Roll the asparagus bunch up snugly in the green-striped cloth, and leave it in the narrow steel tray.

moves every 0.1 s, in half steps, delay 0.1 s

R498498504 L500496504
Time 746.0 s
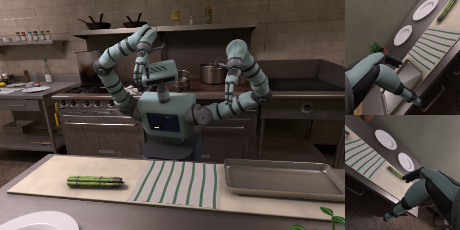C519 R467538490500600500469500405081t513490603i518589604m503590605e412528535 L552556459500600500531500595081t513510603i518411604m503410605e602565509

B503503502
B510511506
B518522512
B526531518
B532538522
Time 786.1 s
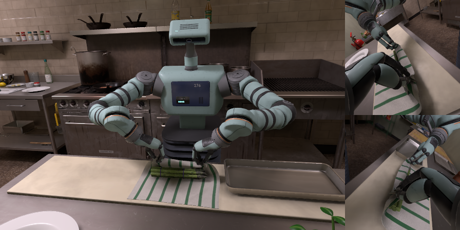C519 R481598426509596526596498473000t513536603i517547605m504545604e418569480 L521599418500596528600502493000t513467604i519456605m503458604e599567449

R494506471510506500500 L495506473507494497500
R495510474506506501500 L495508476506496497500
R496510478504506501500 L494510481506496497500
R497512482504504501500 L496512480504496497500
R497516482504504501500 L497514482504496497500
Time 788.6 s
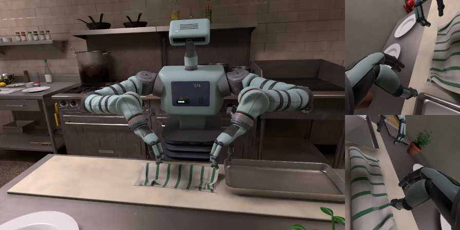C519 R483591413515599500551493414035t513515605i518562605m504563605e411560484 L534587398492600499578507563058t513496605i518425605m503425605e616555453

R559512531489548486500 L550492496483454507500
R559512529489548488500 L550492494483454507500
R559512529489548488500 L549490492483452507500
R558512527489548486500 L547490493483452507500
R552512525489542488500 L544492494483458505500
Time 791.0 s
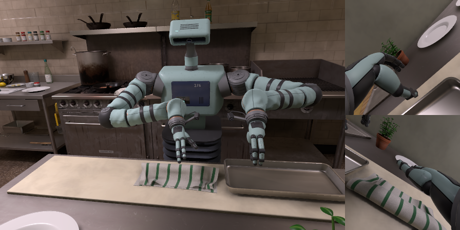C519 R508598425524592470479474406027t556580566i522617585m503622592e430575475 L556584394494594466516535592060t513497605i518425605m503425605e630555464

Rt494503499m500506494
R484496503500498502500i500503496
R460494504499494506500
R433490503500490510500i501503497 L485498509506500499500
R413488503500486512500t500501499 L465502517513500495500
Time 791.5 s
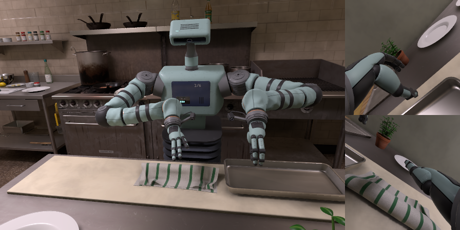C519 R504597425523593470482474405024t547587563i522618585m503629586e426574477 L556584394493594466516535592060t513497605i518425605m503425605e630555464

R401488503501484514500 L443506523521500494500
R397486504501484516500i500502497 L427510531529500494500
R399488503501484516500 L417512537535500493500
R401486503501486514500 L416514539537500493500
R403488503501486514500e448452569 L416514539535500493500
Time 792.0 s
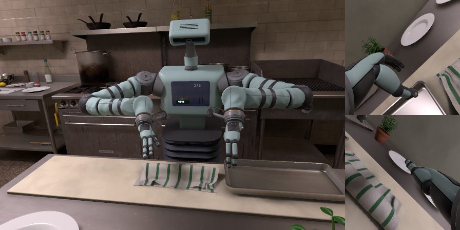C519 R475595425513595473502472404024t547588562i522619583m503629586e404565492 L538588401498600493517508598060t513497605i518425605m503425605e616554453

R405488504501484516500 L416512537535500493500
R417488504501486514500 L417514537535500493500
R442490503502492508500 L417516537535500493500
R468492502501496504500 L419516536535500493500
R488496500 L421514536533498493500
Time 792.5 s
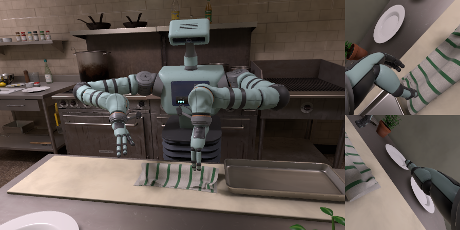C519 R453592425505597474516474405024t547588562i522619584m503629586e393553509 L513593412505596528516472595060t513497605i518425605m503425605e590551445

R500498500500500502500 L437512531527498495500
L457508521518500499500
R505496503 L476504513510500500500
L493498507
hold
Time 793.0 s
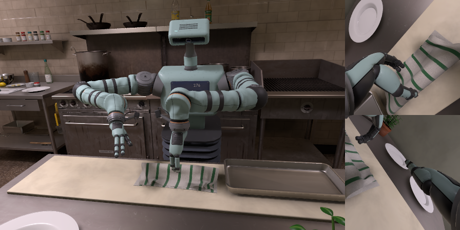C519 R452592424504597474517474405024t547588562i522619584m503629586e393553510 L500596418508588546514453587060t513497605i518425605m503425605e571550444

R502496502
L502498502
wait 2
R504496501 L504498501
hold
L504496501
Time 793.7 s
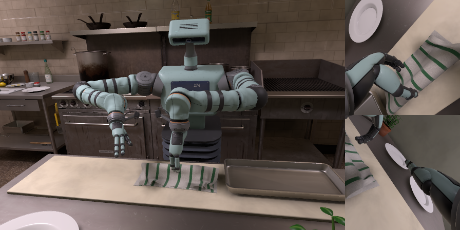C519 R452592424504597474517474405024t547588562i522619584m503629586e393553510 L500596418508588546514453587060t513497605i518425605m503425605e571551444

hold
hold
L504512509
L505526517t500499500i500501500m500501500
L506532521
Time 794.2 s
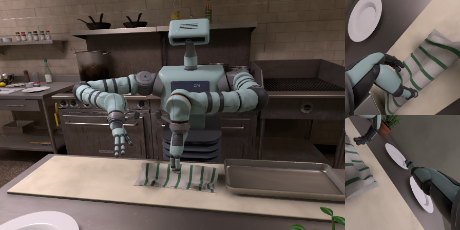C519 R452592424504597474517474405024t547588562i522619584m503629586e393553510 L500597418508588546514453587060t513497605i518425605m503425605e571551444

L506532521
L508530519
L505526517t500498500i500503500m500503500
L504514509t500492500i500508500m500508500
L503504504t500489500i500512500m500512500
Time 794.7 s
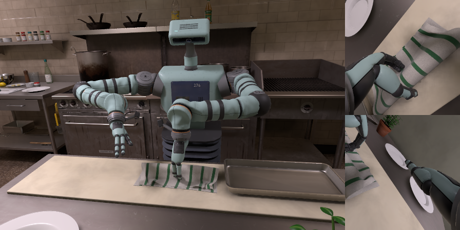C519 R452592424504597474517474405024t547588562i522619584m503629586e393553510 L501606423507589546514454587057t513496605i518426605m503426605e574556444

L502502502t500489500i500512500m500512500
L502502502t500489500i500512500m500512500
L502500502t500490500i500505500m500505500
L503500504t500497500i500506500m500505500
L503502504t500496499i500505499m500502499
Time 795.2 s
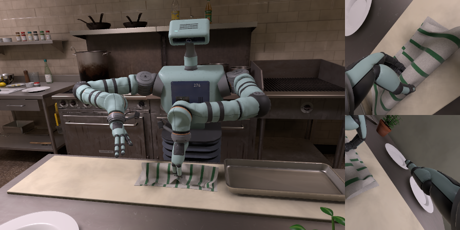C519 R452592424504597474517474405024t547588562i522619584m503629586e393553510 L501608423507588546514453587035t513486605i518439606m503439606e574557444

Lt501486497i500511497m500506498
L502502502t501477494i499515495m500508497
Lt502474493i499516495m501509497
Lm501508498
L502500502498500500500t502474494
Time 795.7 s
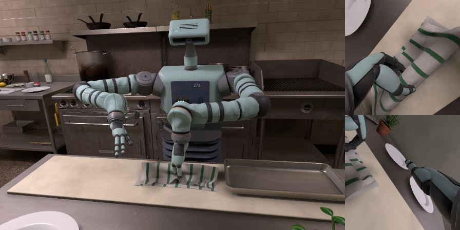C519 R452592424504597474517474405024t547588562i522619584m503629586e393553510 L501608423507588546514453587034t513488605i518442605m503441605e574558444

L502496498484500503500
L500494492471500506500e514510499
L500492488465500507500
L499492486463500507500i500516496
L500494488463500507500
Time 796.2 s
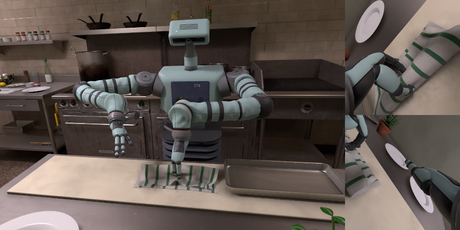C519 R452592425504597474517474405024t547588562i522619584m503629586e393553510 L500608420504597526516474595033t513488605i517441605m504443605e576559444

L502496489463500507500
L500498490463500509500t502473493i499517495m500507498
L500500490465500509500
L500502490465500507500
L500502490463500507500
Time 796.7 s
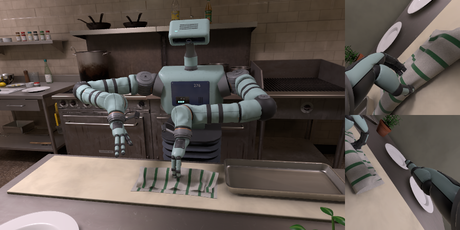C519 R452592425504597474517474405024t547588562i522619584m503629586e393553510 L500607416498600491516509598033t511488605i518442606m504443605e580561444

L501504496463500507500
L504508501463500507500
L505512507465500507500
L504512509467500507500t504473494
L503510506480500504500t503481497i499509498m499502500
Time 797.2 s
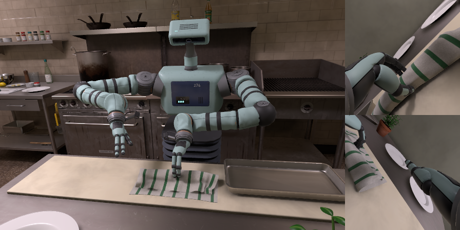C519 R452592425504597474517474405024t547588562i522619584m503629586e393553510 L500607415493590457515543589034t511488604i518442606m504442605e581567445

L502506502t502496500i499495500m499491501
Lt502507500i499485500m499484501
L502502500500500500500t502510500i500485499m500484500
Lt501511500i500487499m500490500
L503492504i500495500
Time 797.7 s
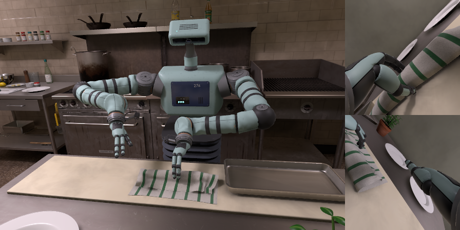C519 R452592424504597475517474405024t547588562i522619584m503629586e393553510 L500608415492587452515548586052t513491605i518428606m503427606e580570446

Lt500506500i500499500
L503492504
L504474511t500501500e502488498
L506454521t500499500e503482495
L509444527e505484495
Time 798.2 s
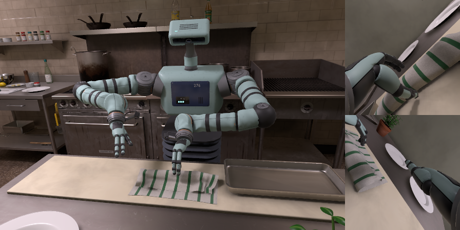C519 R452592424504597474517474405024t547588562i522619584m503629586e393553510 L500605416492587452515549586060t513498605i518425605m503425606e581569446

L517444523i500499500m500499500e509482496
L540450504502500500500e536474497
L564460481506500499500e565466499
L583472463508500498500e587462505
L592478451508500498500e596462514
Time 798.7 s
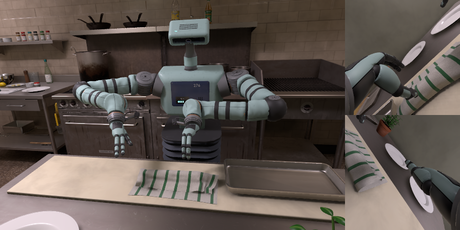C519 R452592424504597474517474405024t547588562i522619584m503629586e393553510 L510592417492589455515546587060t513497605i518424605m503424606e589562445

L596480449508500498500e598464524
L594480449508500498500e592464531
L594480451508500498500e583466537
L594480451506500499500e575468540
L592480449506500499500
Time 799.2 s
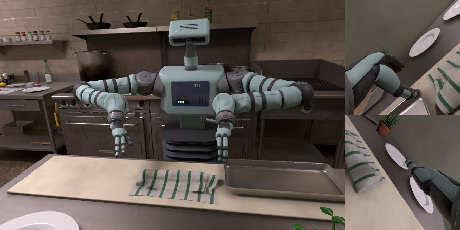C519 R452592424504597474517474405024t547588562i522619584m503629586e393553510 L537587403493592462516539591060t513497605i518424605m503424606e616551453

L588482452508500498500
L568486464506500499500
L544488477
L522492490
L506496499
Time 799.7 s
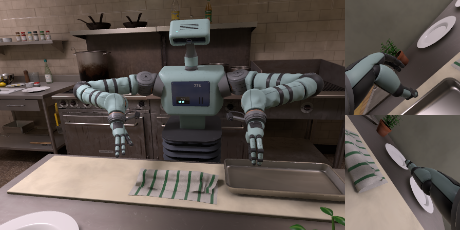C519 R452592424504597474517474405024t547588562i522619584m503629586e393553510 L556584394493594466516535592060t513497605i518424605m503424606e629545463

hold
hold
hold
L500496502502500500500
R513498504500502498500
R534502508499506494500
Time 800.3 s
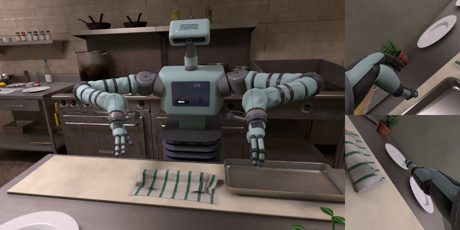C519 R452592424504597474516474405024t547588562i522619584m503629586e393553510 L556584394494594467516534593060t513497605i518424605m503424606e630545464

R559506511500508490500 L500498502
R580508513500512488500
R591510515499514486500
R593510515499514486500
R593510516499514486500
